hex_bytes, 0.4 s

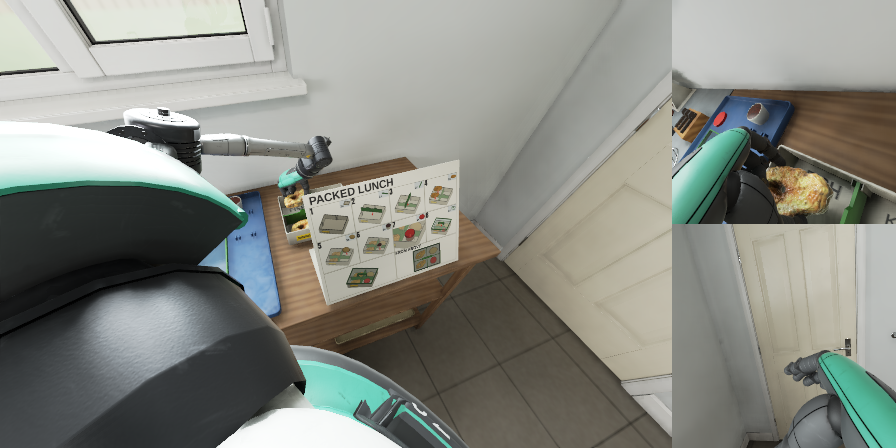R 424 78 175, 10 60 79, 95 -30 11, 96, tips 15 -12 123, 21 106 124, 4 106 125, -13 107 122, -28 104 102. L -141 511 578, 0 100 0, 96 1 -29, 38, tips 14 -10 125, 15 -81 125, 6 -45 63, -10 -43 57, -22 -41 52. Base. Head 40 48. Camera 1454, -1 75 66, 100 1 0

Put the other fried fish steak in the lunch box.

8008008008008008000008008008008008008008008008008008008008008008007FE7FC9AD800800800C34800800800800800800800800800800800800800800800800800800800800
